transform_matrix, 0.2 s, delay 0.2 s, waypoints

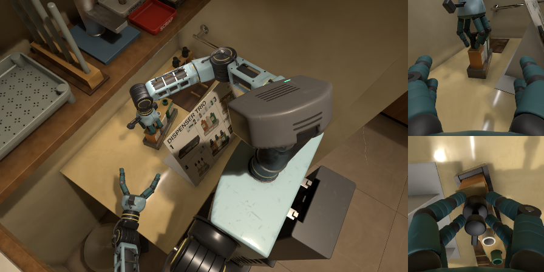R 511 -100 141, 0 0 -100, 99 -15 1, 25, tips 19 -20 131, 19 21 131, -19 21 131, -19 -21 131. L 408 98 164, 44 -90 -7, -89 -43 -13, 112, tips 19 66 131, 19 -66 131, -19 -66 131, -19 66 131. Base. Camera 85 240 1099, 20 -40 -90, -85 -52 4
right matrix: 0.150 0.989 0.005 0.511 0.989 -0.150 -0.004 -0.100 -0.003 0.005 -1.000 0.141; gripper: 0.025; thumb: 0.019 -0.020 0.131; index: 0.019 0.021 0.131; middle: -0.019 0.021 0.131; ring: -0.019 -0.021 0.131
left matrix: -0.090 -0.894 0.439 0.408 -0.122 -0.428 -0.896 0.098 0.988 -0.134 -0.070 0.164; gripper: 0.112; thumb: 0.019 0.066 0.131; index: 0.019 -0.066 0.131; middle: -0.019 -0.066 0.131; ring: -0.019 0.066 0.131
base: 0.000 0.000 0.000

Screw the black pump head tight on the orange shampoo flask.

right matrix: -0.768 0.641 0.004 0.510 0.641 0.768 0.000 -0.100 -0.003 0.003 -1.000 0.140; gripper: 0.024; middle: -0.019 0.021 0.132
left matrix: -0.091 -0.894 0.440 0.408 -0.122 -0.428 -0.895 0.097 0.988 -0.135 -0.070 0.165
base: 0.001 0.000 0.000
